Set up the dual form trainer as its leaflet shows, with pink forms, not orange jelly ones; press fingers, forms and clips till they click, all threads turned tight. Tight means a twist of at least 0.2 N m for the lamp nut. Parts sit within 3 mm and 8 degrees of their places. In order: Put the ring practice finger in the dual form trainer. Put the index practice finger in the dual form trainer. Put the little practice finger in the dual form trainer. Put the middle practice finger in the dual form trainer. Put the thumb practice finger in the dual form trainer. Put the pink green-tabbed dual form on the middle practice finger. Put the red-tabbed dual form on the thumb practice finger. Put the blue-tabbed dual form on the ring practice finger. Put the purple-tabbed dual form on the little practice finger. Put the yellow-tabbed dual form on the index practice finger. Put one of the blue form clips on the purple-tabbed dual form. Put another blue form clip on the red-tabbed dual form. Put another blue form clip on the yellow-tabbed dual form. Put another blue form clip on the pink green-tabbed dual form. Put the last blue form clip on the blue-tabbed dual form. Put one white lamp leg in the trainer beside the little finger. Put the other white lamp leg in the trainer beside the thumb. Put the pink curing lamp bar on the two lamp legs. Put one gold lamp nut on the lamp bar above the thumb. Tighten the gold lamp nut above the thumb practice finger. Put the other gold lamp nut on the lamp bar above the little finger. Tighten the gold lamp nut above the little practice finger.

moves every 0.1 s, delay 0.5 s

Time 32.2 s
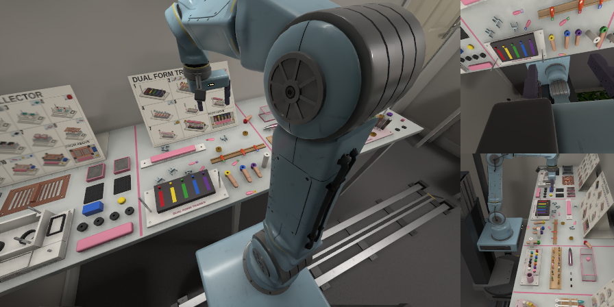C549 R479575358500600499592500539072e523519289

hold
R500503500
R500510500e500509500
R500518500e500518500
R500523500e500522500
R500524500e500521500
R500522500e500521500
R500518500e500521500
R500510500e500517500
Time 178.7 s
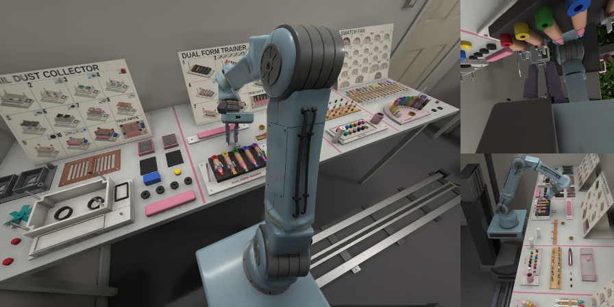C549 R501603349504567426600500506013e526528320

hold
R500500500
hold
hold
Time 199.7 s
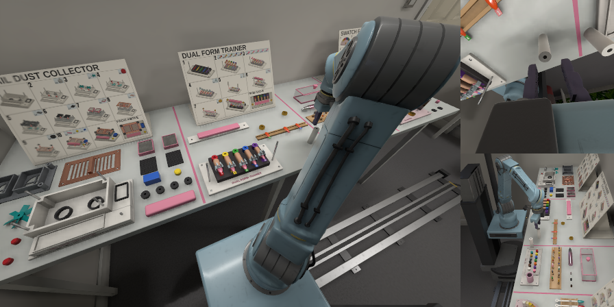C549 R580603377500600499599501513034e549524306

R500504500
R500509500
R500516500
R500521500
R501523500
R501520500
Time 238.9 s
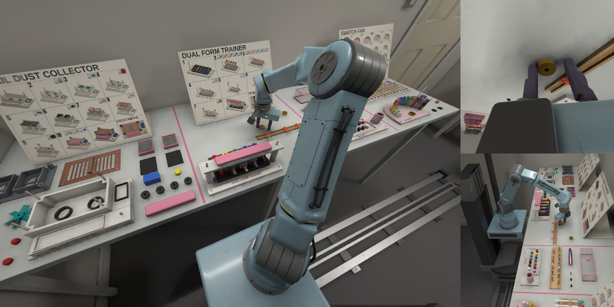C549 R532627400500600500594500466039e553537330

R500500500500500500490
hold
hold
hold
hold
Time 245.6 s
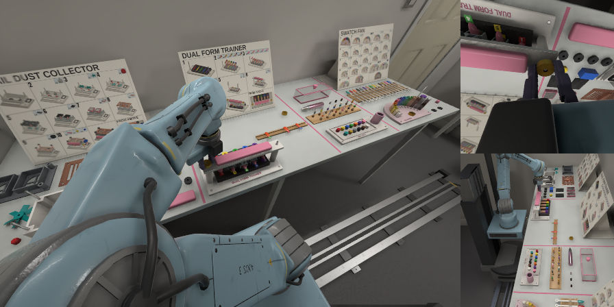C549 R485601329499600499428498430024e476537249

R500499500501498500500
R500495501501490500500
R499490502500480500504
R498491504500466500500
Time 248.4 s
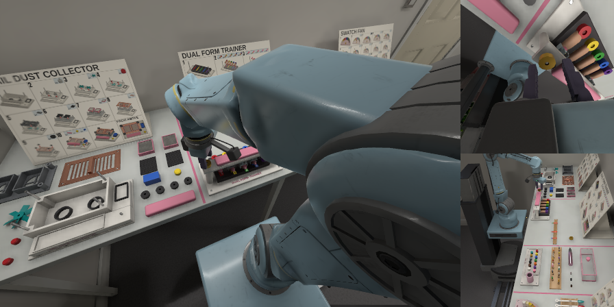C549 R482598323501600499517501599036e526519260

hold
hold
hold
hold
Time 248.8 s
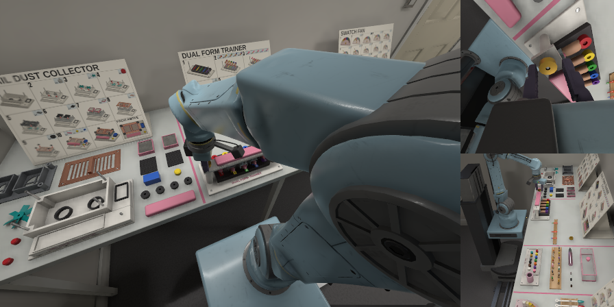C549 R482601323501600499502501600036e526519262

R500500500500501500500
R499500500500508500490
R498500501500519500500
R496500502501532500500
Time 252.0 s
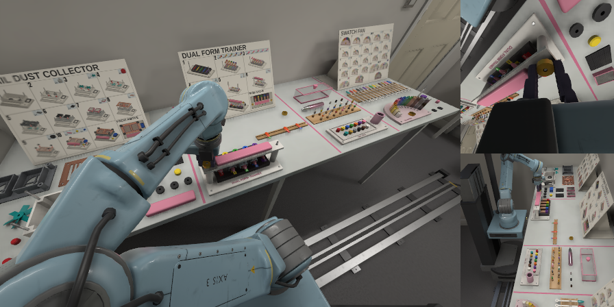C549 R485601326499600500402499518023e463548248

hold
R500500500500500499500
hold
hold
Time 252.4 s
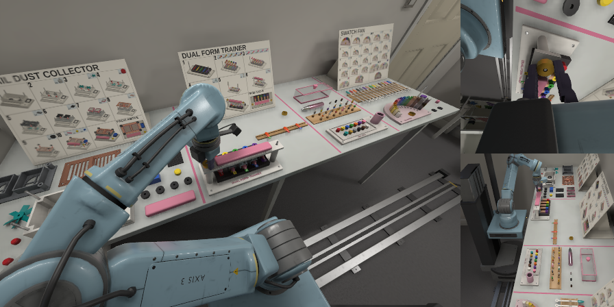C549 R485601325499600500425499566023e450562252

R500500500500500500510
R500500500500500500508
hold
hold
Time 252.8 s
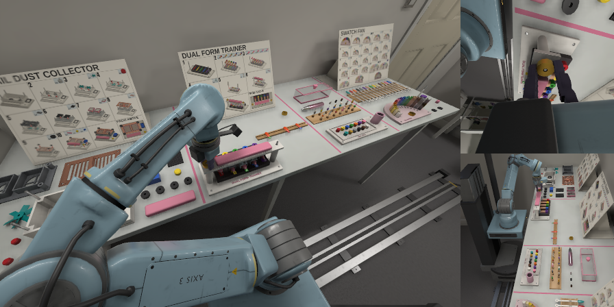C549 R485601325499600500426499567023e449563253

R500499501500497500500
R501494501500489500500
R503490502500477500504
R504490504500462500500
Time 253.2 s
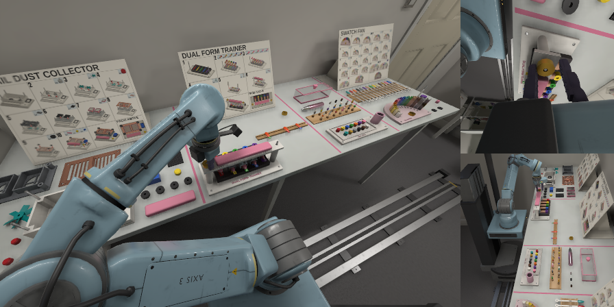C549 R485601325499600500426499568032e449563253

R505494505500450500500
R503498506500445500500
R500500508500444501500
R498500508500444501500
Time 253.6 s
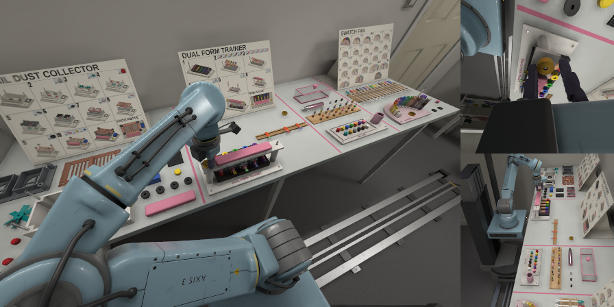C549 R485600325499600500422499562032e451561252

R497499507500445500500
R495499506501445500500
R494500505500445500500
R493500503500445500500
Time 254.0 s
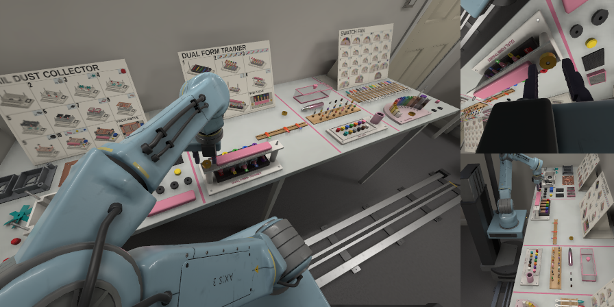C549 R487598328499600500401499487036e466546248

R492500502500445500500
R492500500500445500500
R492500499500445500500
R493499497500445500500
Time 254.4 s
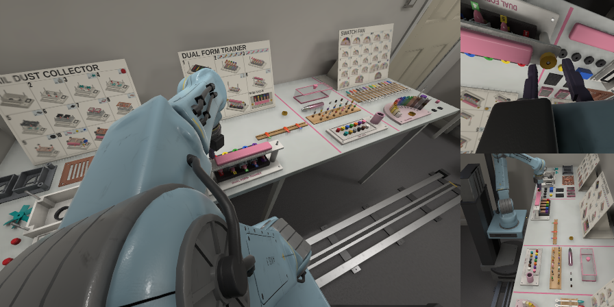C549 R485598331499600500444499417036e488531250

R494500496500445500500e519495510
R494500494500445500500e514497506
R496500493500446500500e512498504
R498500492500446500500e510499501
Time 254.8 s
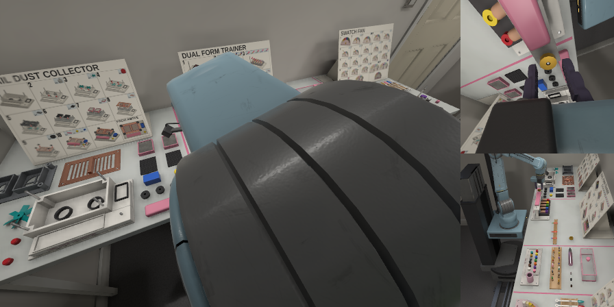C549 R481598331499600499525499403036e508522258

R499500492500447500500e508499499
R500500493500448500500e507500497
R502500493500449500500e506500497
R503500493500450500500e507500495
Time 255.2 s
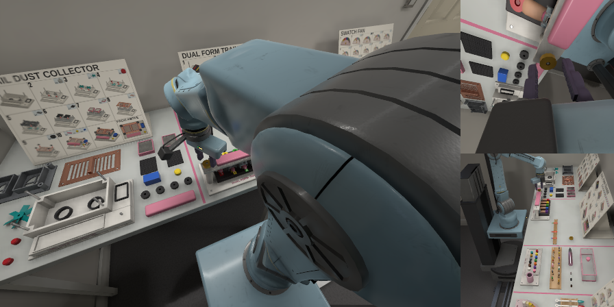C549 R479598329500600499589500454036e518519263

R505500494500450500500e507500495
R506500495500450500500
R506499496500451500500
R506500497500451500500
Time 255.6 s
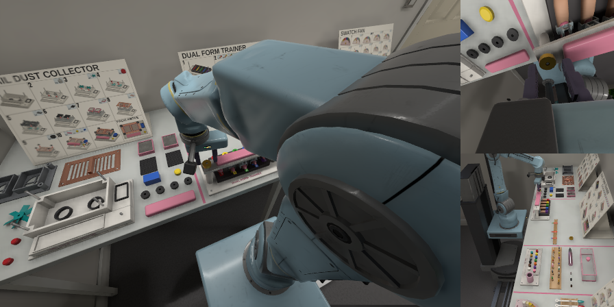C549 R478598326500600499595500532036e521519263

R507500499500452500500
R507500500500451500500
R507500501500452500500
R506500503500453500500
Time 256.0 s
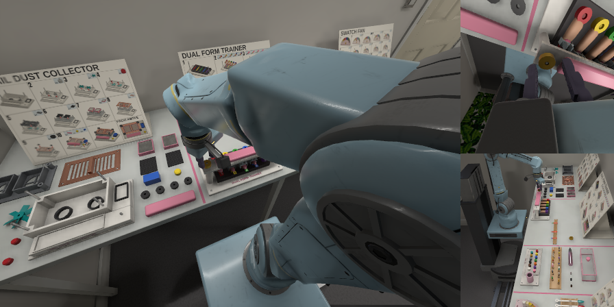C549 R480598324500600499546501589036e525519261

R505501503500459500500e502500500
R504503503500469500500
R502506502500482501500
R501510501
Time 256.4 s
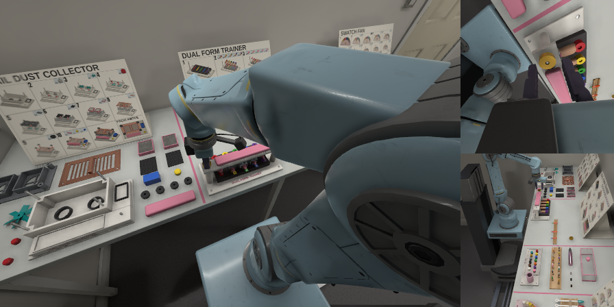C549 R483598323501600499475501597036e528519261

R499508501500499500500
R497504502500500500482
hold
hold
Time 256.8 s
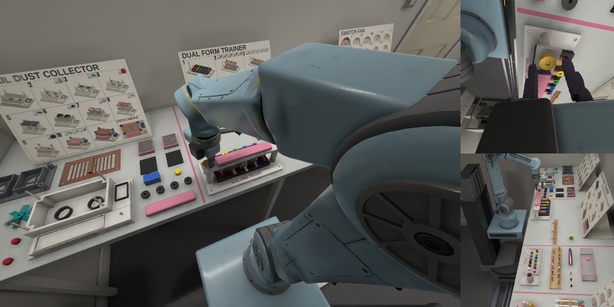C549 R485599324500600499428501569036e530519262

hold
hold
hold
R500500500500500500490
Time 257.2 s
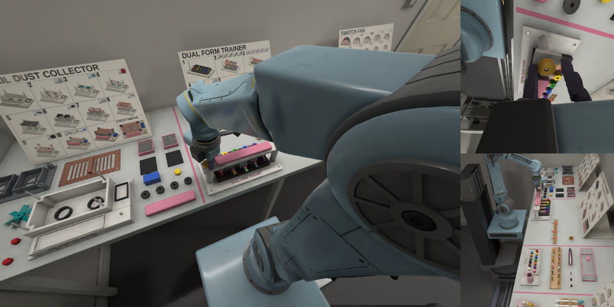C549 R485602325500600499426500567030e530518264

hold
hold
Re495500495
hold
R500500499500503500500
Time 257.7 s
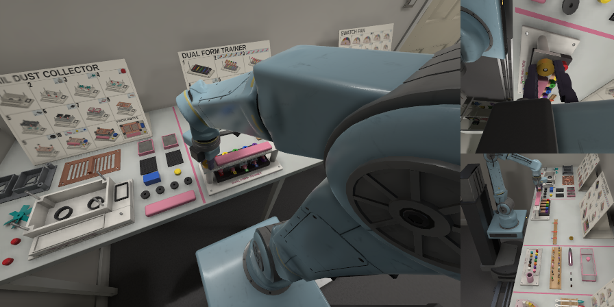C549 R485602325500600499426500567024e529518264

R499500499500511500500
R498500498500522499500
R497500498500535500500
R496500498500544500500
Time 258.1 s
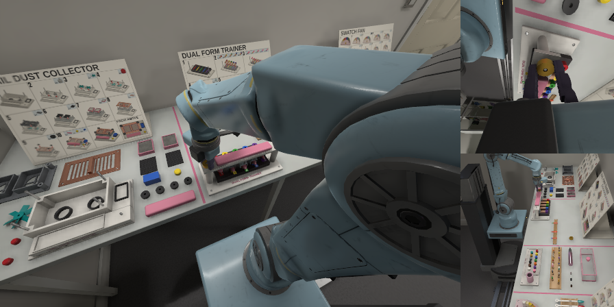C549 R484602325500600499426500567024e528518264

R495500499500547500500
R494500500500548500500
R494500501500549499500e491501499
R494500502500550500500
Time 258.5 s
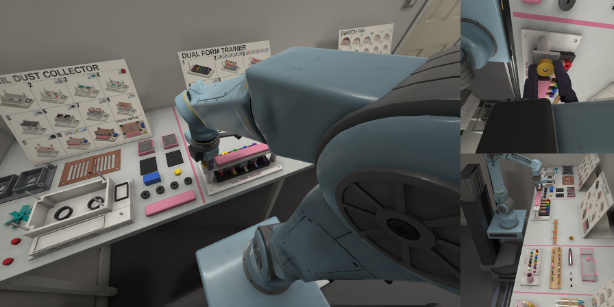C549 R484602325500600499439501579024e528519263

R495500503500551500500
R495500504500551500500
R496500505500551500500
R497500506500551500500
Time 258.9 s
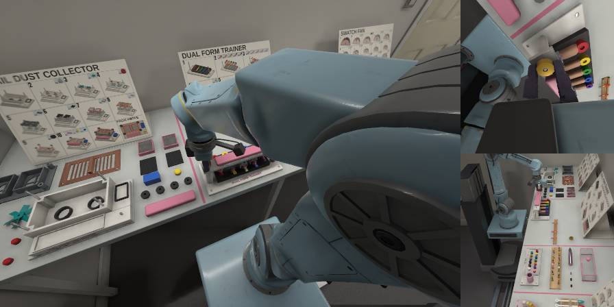C549 R482602324500600499503501600024e526519262

R498500507500552500500e489501501
R499500507500554500500
R500500508500555499500
R502500507500556499500
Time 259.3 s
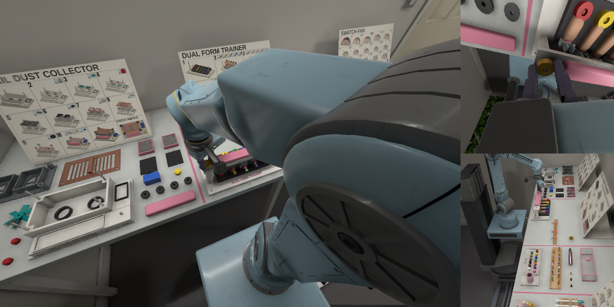C549 R480602325500600499572501569024e522519262

R503500507500556500500e478505492
R504500506500556500500e471507488
R505500505500555499500e466510486
R506500504500556499500e460515484
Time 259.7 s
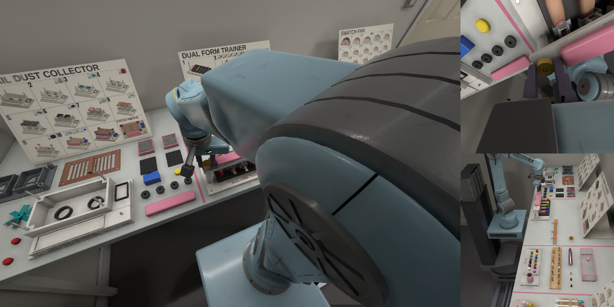C549 R479602327500600499600500498024e518519262

R507500503500556500500e455519484
R507500501500556500500
R507500500500555499500
R507500499500556499500
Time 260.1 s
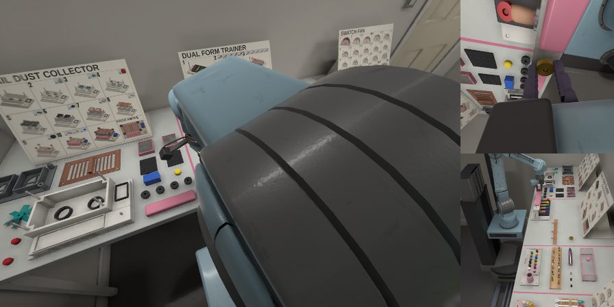C549 R480602329499600498572500430024e508522259

R506500498500556500500
R505500496500556500500
R504500495500556499500
R503500495500556499500
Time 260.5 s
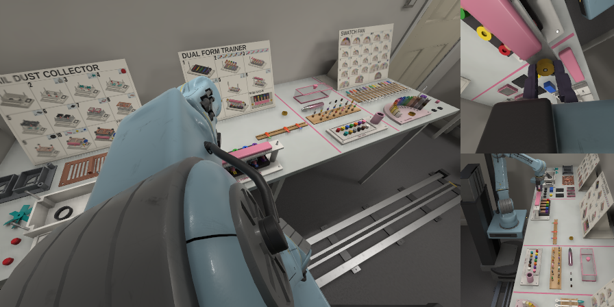C549 R482601330498600499496499400024e490529252

R502500494500556499500
R500500494500556499500
R499500495500554499500
R499500496500542499500e471537516
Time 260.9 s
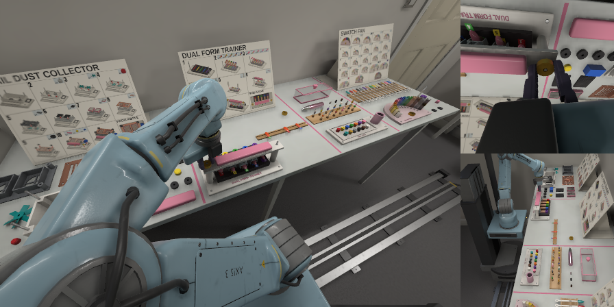C549 R485601329498600499416498445024e469543249

R499500498501529499500e480528513
R499500499501515499500
R500500500500505499500
hold
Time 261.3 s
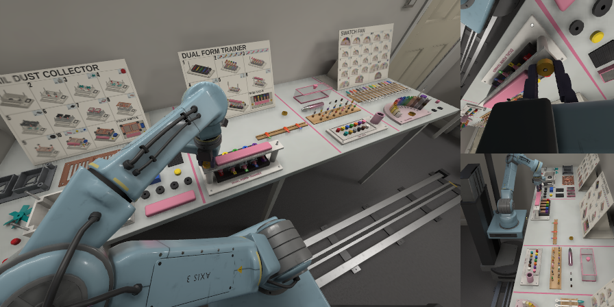C549 R485601326498600500404498526024e451560253

hold
R500500500500499499510
R500500500500499499508
hold
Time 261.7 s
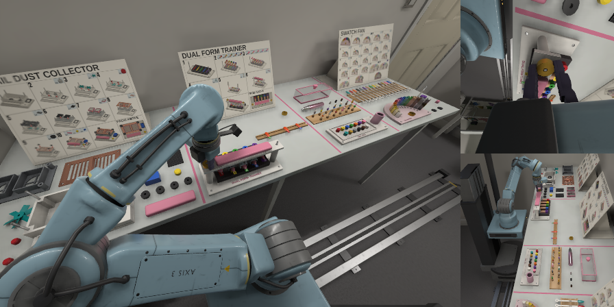C549 R485601325499600500426499567023e443571258

R500500500500500500500
R501497501500495500500
R502492501500485500500
R503490502500471500504
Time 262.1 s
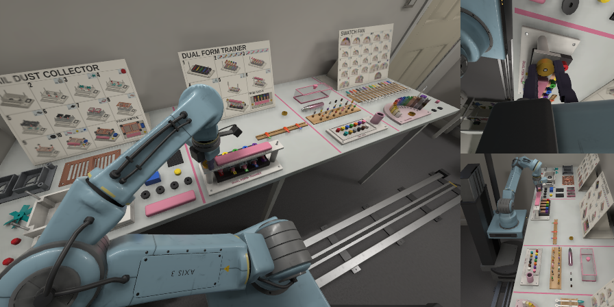C549 R485601325499600500426499568026e443571258

R504493504500456500500
R504496506500448501500
R502498507500445501500
R500500508500445500500
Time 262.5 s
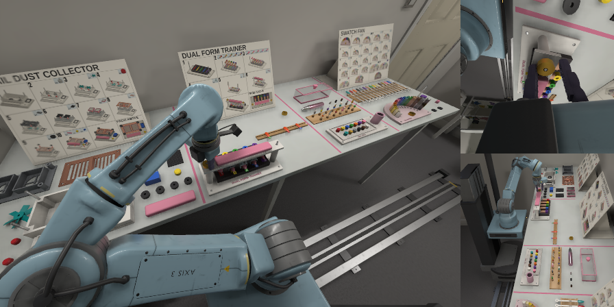C549 R485601325499600500425499567032e443570258

R497500507500444500500
R496500507500444500500
R494500506500445500500
R493500504500445501500
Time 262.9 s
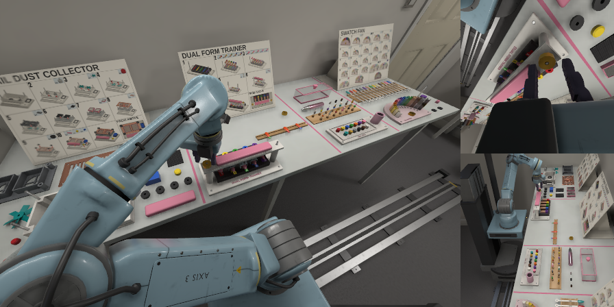C549 R487598327499600500401499510036e455556252

R493499502500445501500
R493499501500445500500
R492500500500445500500
R492500498500446500500
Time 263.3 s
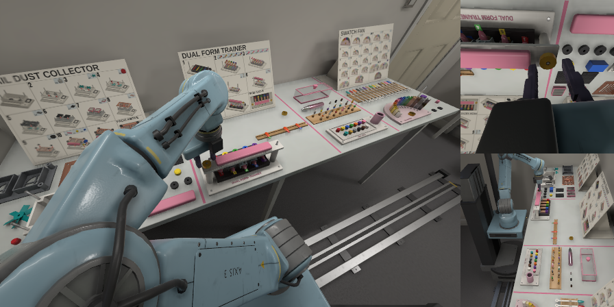C549 R486598330499600499427499432036e473539250

R493500497500445500500e535488514
R494500495500445500500e529492511
R495500494500446500500e524494509
R497499493500446500500e519496506
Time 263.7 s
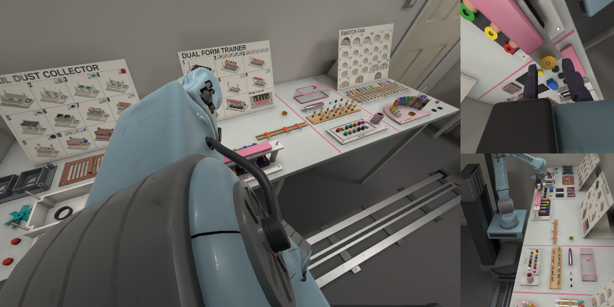C549 R483598331499600499492499400036e495527254

R498500492500445500500e515497502
R499500492500445500500e513498500
R501500492500446500500e511499498
R503500492500448500500e509499497
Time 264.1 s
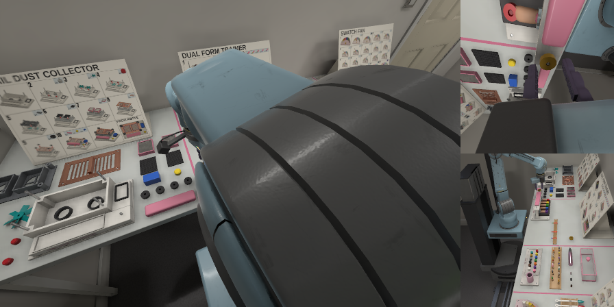C549 R479598330500600499577499436036e512521260

R504500493500449500500e509500496
R505500495500449500500e508500496
R506500496500449500500
R507499497500449500500
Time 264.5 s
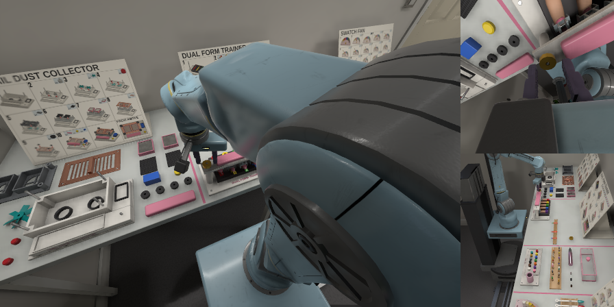C549 R478598327500600499599500514036e519519262

R508500498500451500500
R507500499500452500500
R507500501500452500500
R507500503500451500500
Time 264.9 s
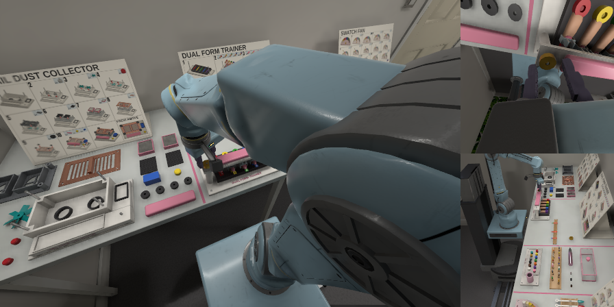C549 R480598324500600499561500580036e523519260

R506501503500456500500e503500501
R504502502500466500500
R502505502500478500500
R501509502
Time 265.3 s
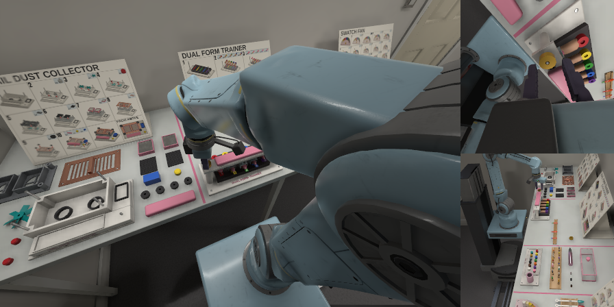C549 R483598323500600500490500599036e527519260

R499509501500498500500
R498505501
R498502502500500500482
hold
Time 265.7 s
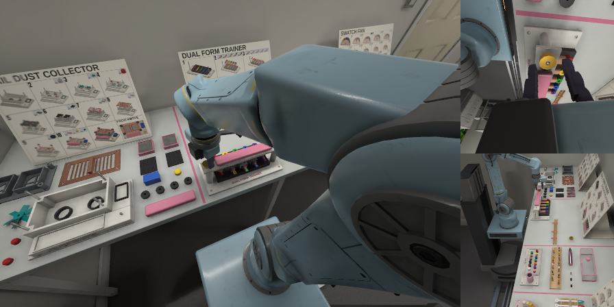C549 R485599324500600500432500574036e529519261

hold
hold
hold
hold
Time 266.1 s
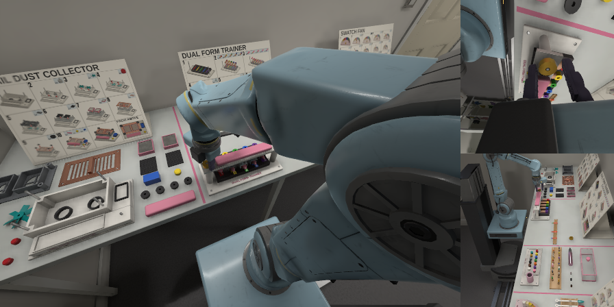C549 R485602325500600500426500567036e529518263

R500500499500505500500
R499500498500514500490
R498500498500526500500
R496500498500538500500
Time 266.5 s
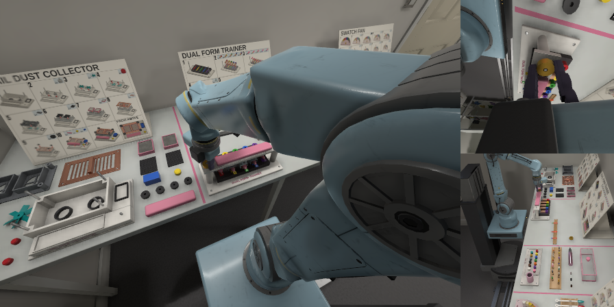C549 R485602325500600500426500567024e529518264

R495500498500546500500
R495499499500549500500
R494499500500548500500
R494499501500549500500
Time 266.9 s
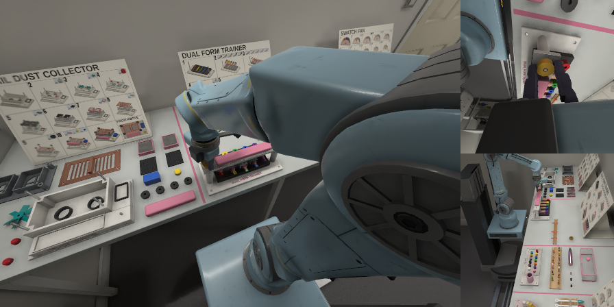C549 R484602325500600500433500574024e529518264

R494499502500550500500
R495499503500550500500e491500500
R495499504500550500500
R496499505500551500500
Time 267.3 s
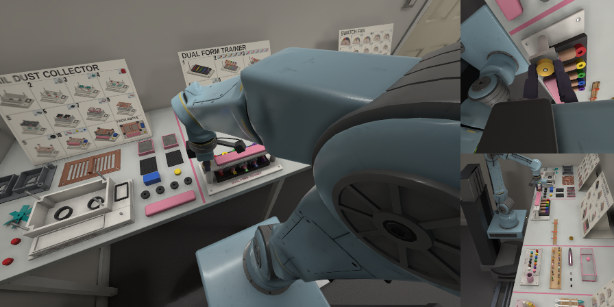C549 R483602324501600499491501600023e527519263

R497499506500551500500
R498499507500551500500
R499499507500551500500
R501499507500552500500
